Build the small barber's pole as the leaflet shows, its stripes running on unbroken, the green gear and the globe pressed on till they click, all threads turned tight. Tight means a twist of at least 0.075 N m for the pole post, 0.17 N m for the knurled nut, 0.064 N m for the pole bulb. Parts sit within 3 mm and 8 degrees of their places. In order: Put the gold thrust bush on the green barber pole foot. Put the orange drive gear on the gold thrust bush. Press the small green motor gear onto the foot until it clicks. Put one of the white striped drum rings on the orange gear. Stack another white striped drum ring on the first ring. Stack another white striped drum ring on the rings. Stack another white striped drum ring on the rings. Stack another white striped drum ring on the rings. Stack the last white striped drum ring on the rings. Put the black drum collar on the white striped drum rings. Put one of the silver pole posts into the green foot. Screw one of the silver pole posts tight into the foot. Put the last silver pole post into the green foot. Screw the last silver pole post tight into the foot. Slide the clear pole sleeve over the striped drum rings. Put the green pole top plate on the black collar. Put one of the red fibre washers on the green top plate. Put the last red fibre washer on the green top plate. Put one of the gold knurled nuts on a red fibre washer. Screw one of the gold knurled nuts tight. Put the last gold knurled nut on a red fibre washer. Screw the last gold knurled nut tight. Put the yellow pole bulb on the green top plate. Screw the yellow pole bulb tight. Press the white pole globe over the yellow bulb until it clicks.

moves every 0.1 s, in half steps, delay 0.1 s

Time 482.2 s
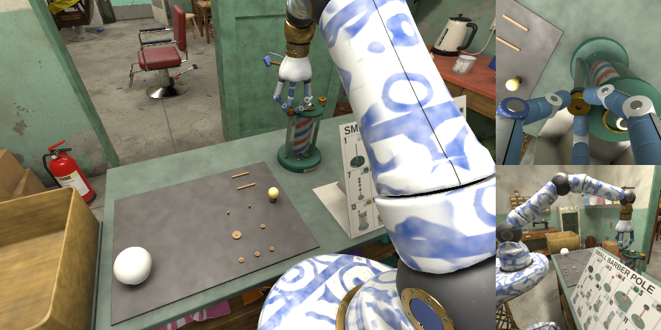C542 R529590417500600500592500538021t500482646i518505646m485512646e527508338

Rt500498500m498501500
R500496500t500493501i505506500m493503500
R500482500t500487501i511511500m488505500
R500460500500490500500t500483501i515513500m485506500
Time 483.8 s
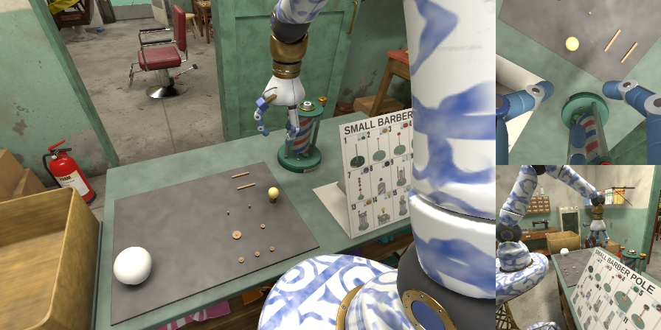C542 R517594381501600501446500584059t500462647i533518646m468519647e533487315

R486600457498416501500
R490600469498420501500
R494600480498426501500
R499586489500438500500
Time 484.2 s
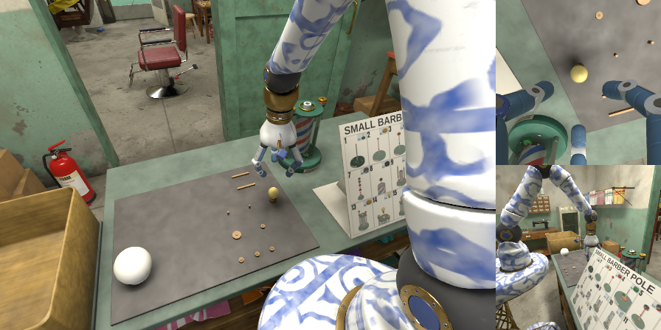C542 R515616374500600500408500538059t500462647i533518646m467519647e533492323

R500562496500456500500
R499538498501474502500
R500516500501488502500
hold
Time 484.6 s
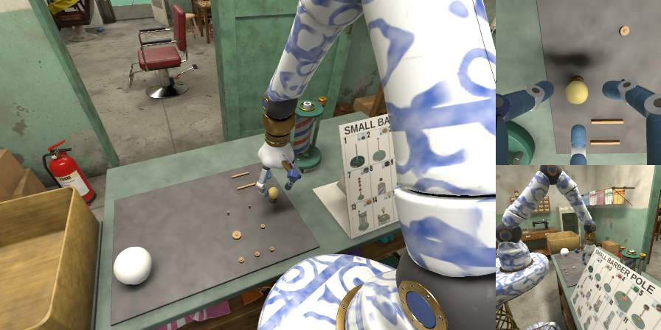C542 R515626373500600500401500516059t500462647i533518646m467519647e533497329

R500500500
hold
R501504502t500505500i497499500m503498500
R500516504t500510500i492496500m508495500
R499530507t500513500i490494500m510494500
